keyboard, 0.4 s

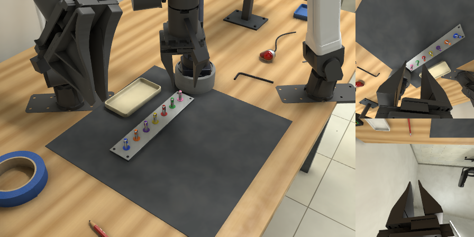R -107 291 372, 57 51 -64, 59 29 75, 18. L 16 419 580, 1 100 1, -100 1 -7, 40. Camera 530, 1 67 75, 100 -1 0

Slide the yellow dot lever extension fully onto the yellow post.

esc
